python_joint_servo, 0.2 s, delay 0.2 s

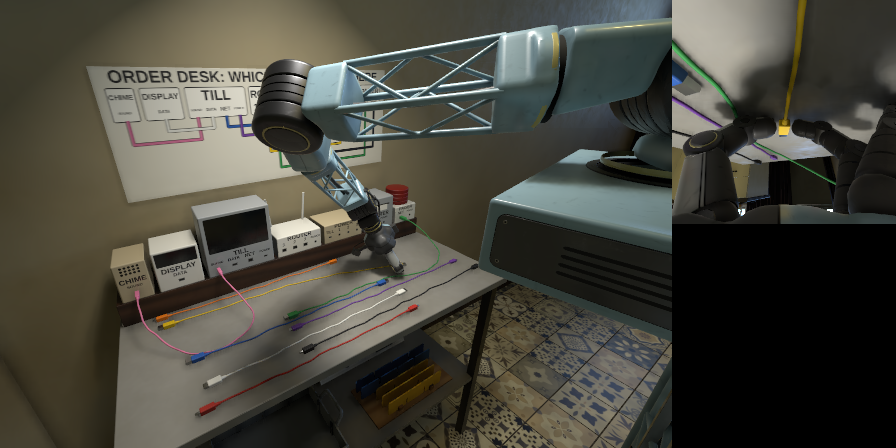R joints -29 91 -51 98 62 35 -14, 606 -237 807, -20 -45 -87, 86 -51 6, 18, tips 0 -22 158, 30 125 157, 0 20 160, -30 125 157. Torso joints 734. Base. Camera 67 530 1366, 68 -62 -40, -68 -73 -2
arm.servo_j([-0.513, 1.590, -0.895, 1.716, 1.091, 0.605, -0.240])
arm.gripper.move(0.018)
arm.move_thumb(0.000, -0.022, 0.158)
arm.move_index(0.030, 0.125, 0.157)
arm.move_middle(0.000, 0.020, 0.160)
arm.move_ring(-0.030, 0.125, 0.157)
torso.move(0.734)
base.move(0.000, 0.000, 0.000)

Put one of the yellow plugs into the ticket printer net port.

arm.servo_j([-0.515, 1.588, -0.895, 1.716, 1.089, 0.607, -0.239])
arm.gripper.move(0.010)
arm.move_thumb(0.000, -0.018, 0.157)
arm.move_index(0.030, 0.125, 0.156)
arm.move_middle(0.000, 0.015, 0.160)
arm.move_ring(-0.030, 0.124, 0.156)
